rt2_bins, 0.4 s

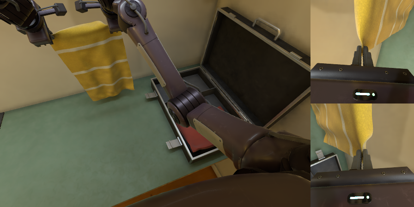R 748 -78 482, 71 1 -70, 70 1 71, 4. L 747 148 481, 72 0 -70, -70 -1 -72, 4. Base. Head -20 52. Camera 130 -25 761, 57 -21 -79, -34 -94 0

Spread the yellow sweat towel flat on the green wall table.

0 126 128 86 128 128 128 255 126 129 86 129 127 128 255 128 128 128 128 128
